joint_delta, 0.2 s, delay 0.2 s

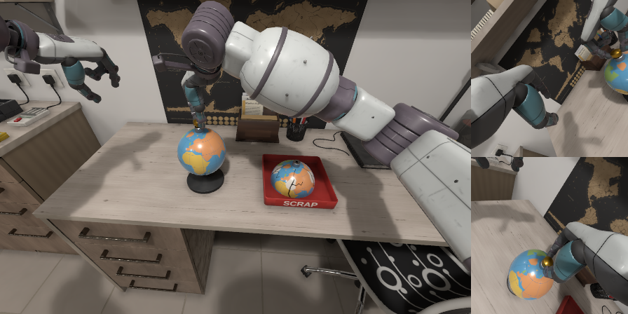R joints 113 30 -63 105 55 -93 54, 781 -1 253, -1 -1 -100, 98 20 -1, 11, tips 19 36 153, 24 78 155, 9 55 86. L joints 96 48 -33 107 61 -72 -2, 839 242 341, 43 1 -90, -71 62 -33, 27, tips 21 -25 153, 22 -91 155, 8 -54 93. Torso joints 317. Base. Camera 253 -16 528, 76 -14 -63, -18 -98 0

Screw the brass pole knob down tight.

R501499500500501499500505t492498500i509502500m500500500 L500500500500500500500499t500501500i500500500m500500500 B500500500
